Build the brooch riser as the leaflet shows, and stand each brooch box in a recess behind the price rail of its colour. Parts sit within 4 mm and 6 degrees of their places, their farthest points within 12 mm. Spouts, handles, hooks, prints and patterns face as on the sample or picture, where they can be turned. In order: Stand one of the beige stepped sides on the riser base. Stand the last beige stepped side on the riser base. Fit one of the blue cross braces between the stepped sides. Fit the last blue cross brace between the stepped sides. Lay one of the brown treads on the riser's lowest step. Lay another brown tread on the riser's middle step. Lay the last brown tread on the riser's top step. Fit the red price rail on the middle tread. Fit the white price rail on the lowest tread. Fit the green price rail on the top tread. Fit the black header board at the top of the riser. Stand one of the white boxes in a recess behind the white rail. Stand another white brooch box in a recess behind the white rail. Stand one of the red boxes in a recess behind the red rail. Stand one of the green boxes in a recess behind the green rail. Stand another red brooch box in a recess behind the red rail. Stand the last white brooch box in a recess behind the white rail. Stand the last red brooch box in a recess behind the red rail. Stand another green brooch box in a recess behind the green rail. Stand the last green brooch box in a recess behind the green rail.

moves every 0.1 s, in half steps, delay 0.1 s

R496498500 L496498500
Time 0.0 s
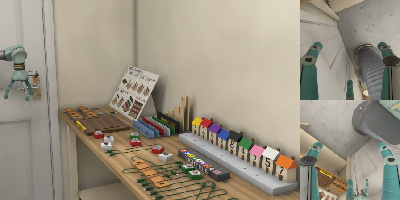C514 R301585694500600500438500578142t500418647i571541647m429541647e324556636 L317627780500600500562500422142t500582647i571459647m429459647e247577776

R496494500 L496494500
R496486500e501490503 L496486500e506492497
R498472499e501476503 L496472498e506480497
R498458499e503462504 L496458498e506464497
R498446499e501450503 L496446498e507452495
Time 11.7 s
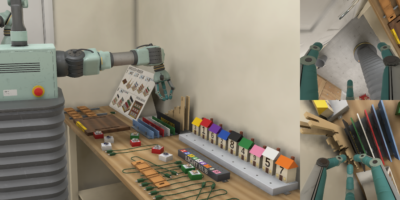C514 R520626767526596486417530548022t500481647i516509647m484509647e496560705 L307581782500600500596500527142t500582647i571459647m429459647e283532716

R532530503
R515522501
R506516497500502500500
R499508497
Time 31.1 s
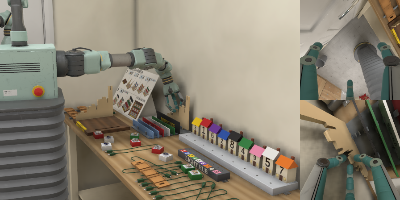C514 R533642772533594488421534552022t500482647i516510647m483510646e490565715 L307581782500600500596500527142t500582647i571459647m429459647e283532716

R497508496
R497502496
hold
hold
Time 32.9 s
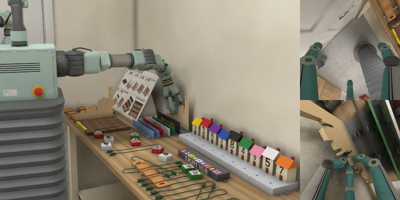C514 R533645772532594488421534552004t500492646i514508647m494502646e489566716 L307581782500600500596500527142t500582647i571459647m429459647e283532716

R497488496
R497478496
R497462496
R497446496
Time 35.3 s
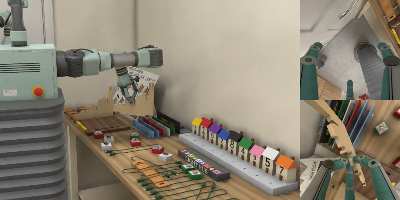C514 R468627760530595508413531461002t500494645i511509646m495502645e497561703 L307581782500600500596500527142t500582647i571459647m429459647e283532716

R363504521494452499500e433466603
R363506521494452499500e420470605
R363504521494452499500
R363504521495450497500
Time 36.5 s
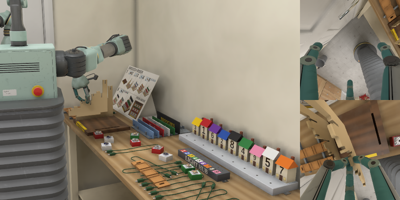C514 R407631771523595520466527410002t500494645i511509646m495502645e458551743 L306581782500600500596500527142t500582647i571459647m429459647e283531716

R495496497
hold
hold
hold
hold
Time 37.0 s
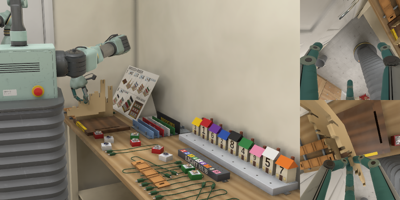C514 R405631771522595520468527409002t500494645i511509646m495502645e457551744 L307581782500600500596500527142t500582647i571459647m429459647e283531716

R501496498
R502498501
hold
hold
R499496497501500498500
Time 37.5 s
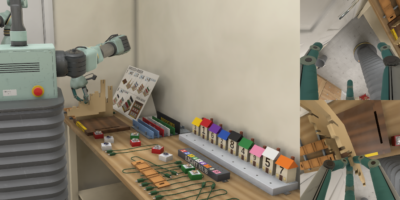C514 R406631771522595520468527409002t500494645i511509646m495502645e457551743 L307581782500600500596500527142t500582647i571459647m429459647e283531716

hold
hold
B499500499
B494497489
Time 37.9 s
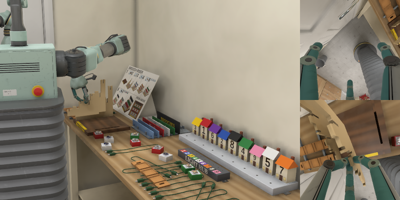C514 R406631771523595520468527409002t500494645i511509646m495502645e457551744 L307581782500600500596500527142t500582647i571459647m429459647e283531716

B485493472
B476490455
B472489448
B474489452
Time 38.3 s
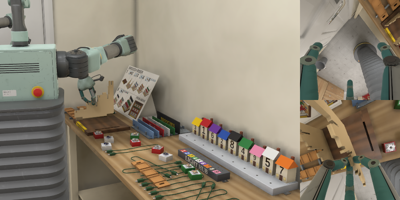C514 R421631762525595518460527412002t500494645i511509646m495502645e468551732 L323582782500600499598500518142t500582647i571459647m429459647e291531716

B481492467
hold
hold
hold
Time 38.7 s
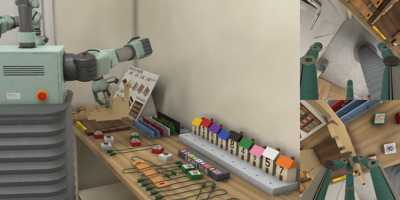C514 R437630749525595517453527416002t500494645i511509646m495502645e482551715 L342580776499600500599501510142t500582647i571459647m429459647e306532717

hold
hold
hold
hold
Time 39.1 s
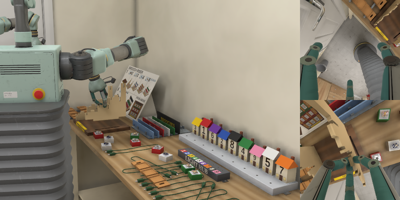C514 R434631752526595516454527416002t500494645i511509646m495502645e481551716 L338582779500600499599500511142t500582647i571459647m429459647e305532717

hold
hold
hold
hold
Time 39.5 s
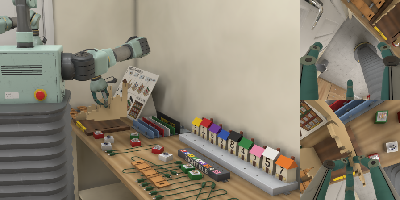C514 R436631751526595516453527416002t500494645i511509646m495502645e481551715 L340581778500600500599500511142t500582647i571459647m429459647e305531717

hold
hold
R500500496503498499500 L499496493
R499506497503494499500
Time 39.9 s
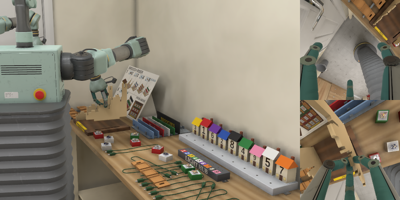C514 R435631751526595516453527416002t500494645i511509646m495502645e481551715 L339581778500600500599500511142t500582647i571459647m429459647e305531717

R496514498503492499500
R496518498503490499500
R499522497503492499500
R500522496503494499500 L498498495
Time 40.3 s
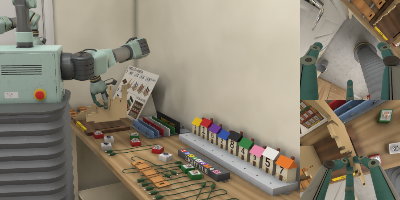C514 R435634751526595519457528414002t500494645i511509646m495502645e481553715 L339581779500600500599500511142t500582647i571459647m429459647e305532717

R500520496501496498500
R499516497
R496510498
R496506498
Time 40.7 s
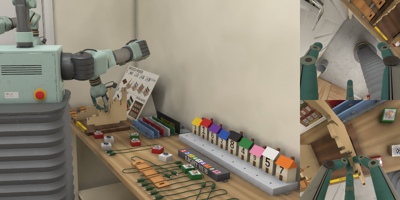C514 R436637751526595520459529413002t500494645i511509646m495502645e481555716 L339581778500600500599500511142t500582647i571459647m429459647e305532717

hold
hold
hold
hold
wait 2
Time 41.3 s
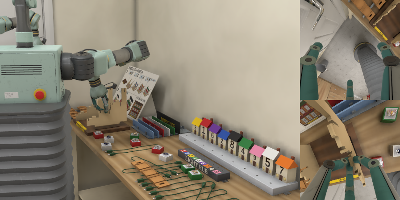C514 R436638751526595520459529413002t500494645i511509646m495502645e481556716 L339581778500600500599500511142t500582647i571459647m429459647e305532717

R499496497
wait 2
R499498497
R500502496
R500506496
R501510494
R500508496
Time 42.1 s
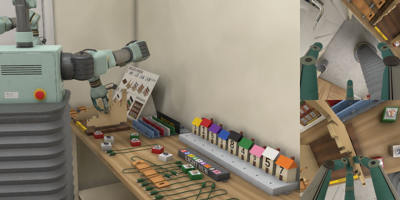C514 R436639751526595520459529413002t500494645i511509646m495502645e481556716 L339581778500600500599500511142t500582647i571459647m429459647e305532717

R500506496
hold
hold
hold
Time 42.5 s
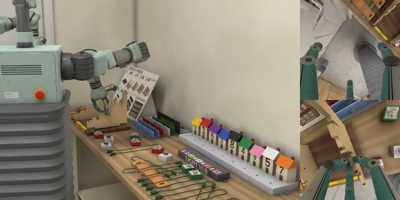C514 R436641751526595520459529413002t500494645i511509646m495502645e482557716 L339581778500600500599500511142t500582647i571459647m429459647e305532717

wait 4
R497498496
R497500496503500499500
R496502498
R496502498
R496504498
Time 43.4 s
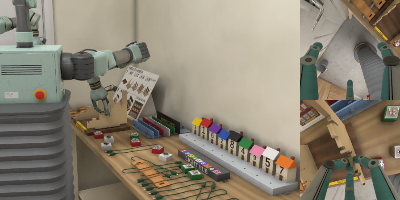C514 R436641751526594520459530414002t500494645i511509646m495502645e481558716 L339581778500600500599500511142t500582647i571459647m429459647e305532717

R497508496
R499512497
R499514497
R499514497
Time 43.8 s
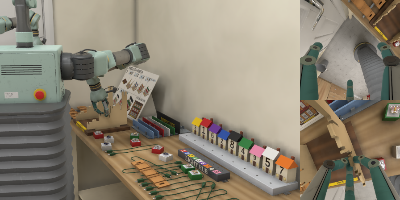C514 R436643751526594521459530414002t500494645i511509646m495502645e481559716 L339581778500600500599500511142t500582647i571459647m429459647e305532717

R501516498
R503516499
R504514500
Ri468479472
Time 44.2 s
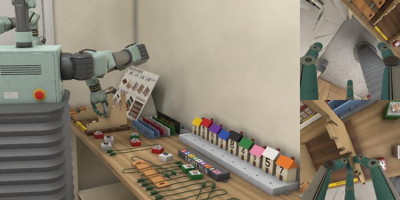C514 R435645751526594521460530414002t500494645i511509646m495502645e481560717 L339581778500600500599500511142t500582647i571459647m429459647e305532717

hold
hold
hold
hold
hold
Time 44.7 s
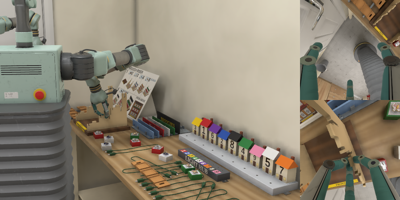C514 R436645751526594521460530414002t500494645i511509646m495502645e481560717 L339581778500600500599500511142t500582647i571459647m429459647e305532717

R499502497t500519487i475483481m525487479
R500498496t500507496i490494495m509495494
Rt500499500i501500500m499500500
Rt500498500i501501500m498501500
R499498497t500498500i502501500m498502500
R499494497t500497499i503502499m498502499
R499482497t500493500i506502500m493506500
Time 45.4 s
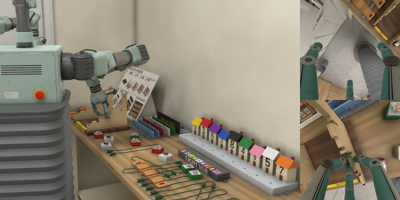C514 R436646751526594521460530414008t500490646i514511646m491503646e481560716 L339581779500600500599500511142t500582647i571459647m429459647e305532717

R499466497t500493501m492507501
R497448496i502499501m493506501
R498436495t500497501i498497501m497502501
R499434488497496501500i497497500
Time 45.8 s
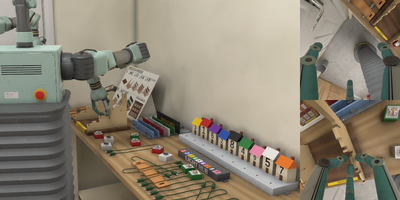C514 R436640751526594521460530414022t500483646i519511647m484509646e482558716 L339581778500600500599500511142t500582647i571459647m429459647e305531717

R500442478495492504500m501500500
R502468458490484511500
R507494443488478514500m501500500
R521518439485474517500e553514451
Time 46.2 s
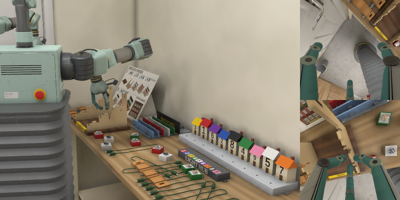C514 R436632747521596519463526411021t500482647i516509647m484509646e485553713 L339581778500600500599500511142t500582647i571459647m429459647e305532717

R539532443483474516500
R564534463484476514500
R589532485486478513500
R610526505488482510500
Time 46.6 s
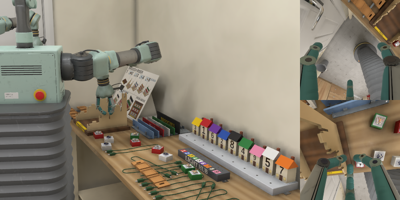C514 R443638738511599512475515404021t500482647i516509646m484509646e495556703 L339581778500600500599500511142t500582647i571459647m429459647e305532717

R623524515489484508500
R629522520489484508500
R630522523489484508500
R626520523492486507500
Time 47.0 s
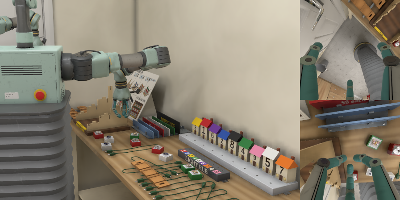C514 R463642741504600506484507402021t500482647i516509646m485509646e505559689 L339581778500600500599500511142t500582647i571459647m429459647e305532717

R620520522493486505500e511506479
R600520516494488503500
R577522513495490502500
R546522506
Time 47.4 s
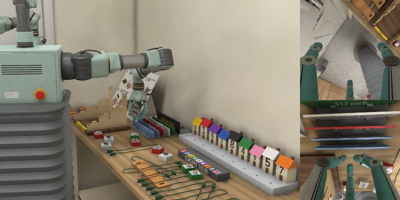C514 R483646745500600502491502400021t500482647i516509646m485509646e508561683 L339581778500600500599500511142t500582647i571459647m429459647e305531717

R523520503
R507514499
R501508498500500500500
hold
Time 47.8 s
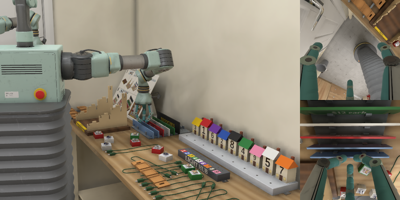C514 R487650746500600500493500400021t500482647i516509646m485509646e508562684 L339581778500600500599500511142t500582647i571459647m429459647e304531717

hold
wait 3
R497500496
R496506498
R496516498
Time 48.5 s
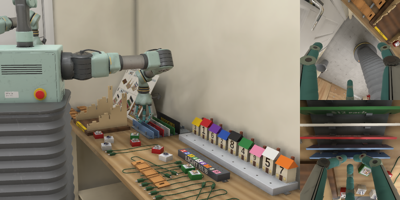C514 R487651746500600500493500400021t500482647i516509646m485509646e508562684 L339581778500600500599500511142t500582647i571459647m429459647e304531717

R496524498
R496528498
R496528498
R499520497500498500500
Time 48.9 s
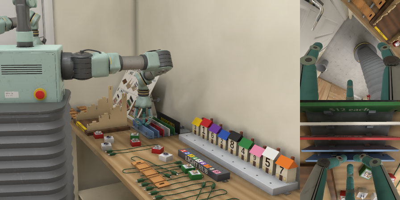C514 R487655746500600500493500400021t500482647i516509646m485509646e507563685 L339581778500600500599500511142t500582647i571459647m429459647e304531717

R499514497
hold
R498500499500500500500
hold
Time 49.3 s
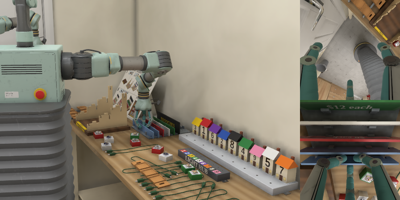C514 R487658746500600500494500400021t500482647i516509646m485509646e507565686 L339581778500600500599500511142t500582647i571459647m429459647e304531717

R497496496
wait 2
Rt500505500i496498500m504497500
hold
Rt500505500i496498500m504497500
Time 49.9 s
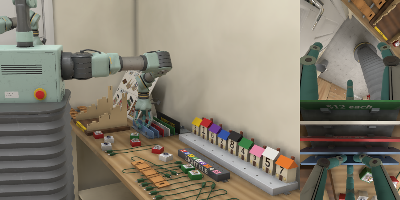C514 R487658746500600500493500400019t500483647i515509647m485509647e507565686 L339581778500600500599500511142t500582647i571459647m429459647e304531717

Rt500505500i496497500m504498500
Rt500505500i496497500m504498500
Rt500500499i496497500m501500500
Rt500499500i495498500
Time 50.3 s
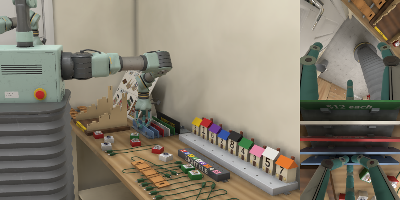C514 R487658746500600500493500400008t500489647i511506647m489507647e507565686 L339581778500600500599500511142t500582647i571459647m429459647e304531717

Ri495498500m500500499
Rm502499499
Rt500511494i486493490m516491491
Rt500521486i475486478m528484479
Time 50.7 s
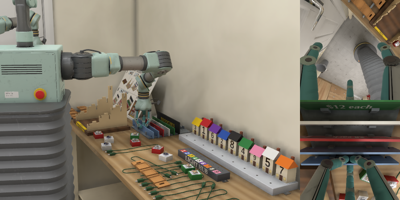C514 R487658746500600500493500400007t500488647i507503648m488507647e507565686 L339581778500600500599500511142t500582647i571459647m429459647e304531717

Rt500527481i468483468m535480469
R498492499i469484470
R498486499t500524483i470484471
R498472499
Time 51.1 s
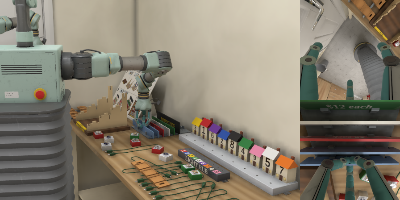C514 R487658746500600500493500400000t500493644i505501645m490505646e507565686 L339581778500600500599500511142t500582647i571459647m429459647e304531717

R499452497
R499426497
R499400497
R497380496
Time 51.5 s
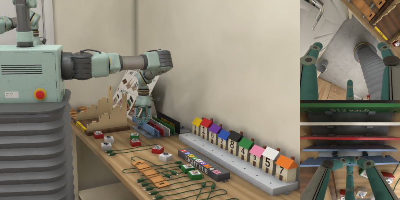C514 R487652746500600500493500400000t500493644i505501645m491505646e508563684 L339581778500600500599500511142t500582647i571459647m429459647e304531717

R497366496e506462485
R497360496e504456484
R496356498
R494360499
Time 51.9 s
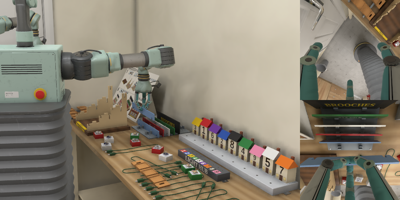C514 R487631746500600500493500400000t500493644i505501645m491505646e510557680 L339581778500600500599500511142t500582647i571459647m429459647e304531717

R487368502
R468390513
R445420523
R415454537497500501500
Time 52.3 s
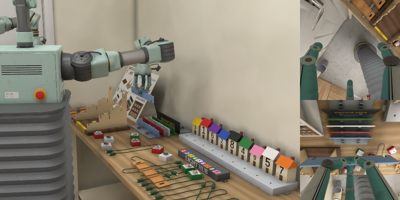C514 R485610747499600500493500400000t500493644i505501645m491505646e509550679 L339581778500600500599500511142t500582647i571459647m429459647e305532717

R394482548497502501500
R380502557497502501500
R374508561
R370512559499502502500
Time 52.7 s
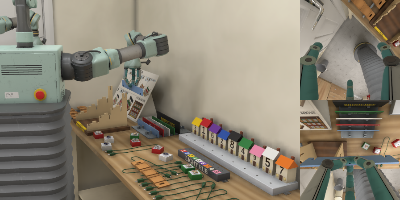C514 R470605754499600499493499400000t500493644i505501645m491505646e502545691 L339581778500600500599500511142t500582647i571459647m429459647e305532717

R370512559499502502500e415492598
R371512557e407494596
R373512558499500502500e400496592
R382522554499500502500
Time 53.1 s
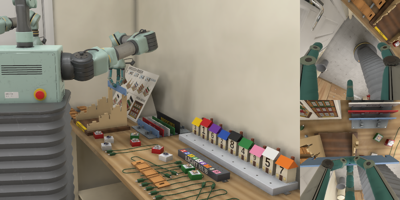C514 R449607765499600497492497400000t500493644i505501645m491505646e489543707 L339581778500600500599500511142t500582647i571459647m429459647e305531717

R399540547
R423562535499502502500
R451582520
R475588509
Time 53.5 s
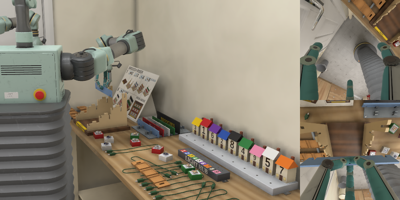C514 R431613773498600496492496400000t500493644i505501645m491505646e475545719 L339581779500600500599500511142t500582647i571459647m429459647e305532717

R490582502
R496562498
R497542496
R497526496
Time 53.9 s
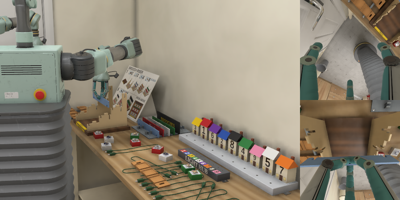C514 R428627775498600496491496400000t500493644i505501645m491505646e472554722 L339581778500600500599500511142t500582647i571459647m429459647e305531717

R497514496
R499506497
hold
hold
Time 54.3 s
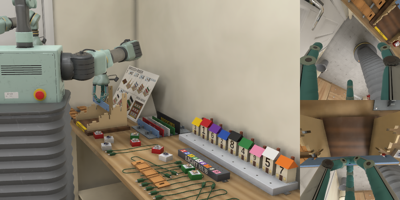C514 R428631775498600496491496400000t500493644i505501645m491505646e472556722 L339581778500600500599500511142t500582647i571459647m429459647e305531717

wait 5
R499498497
R501500498
R504506500
R509512500
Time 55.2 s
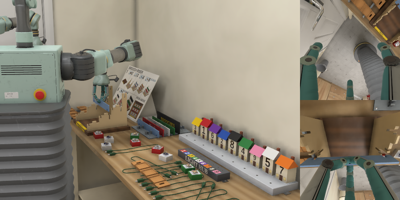C514 R429632775498600496491496400000t500493644i505501645m491505646e472556722 L339581778500600500599500511142t500582647i571459647m429459647e305532717

R509514500
R507514499
R503510499
R501508498
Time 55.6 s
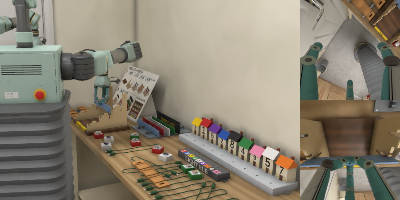C514 R430634775498600496491496400000t500493644i505501645m491505646e473558722 L339581778500600500599500511142t500582647i571459647m429459647e305532717

hold
hold
hold
hold
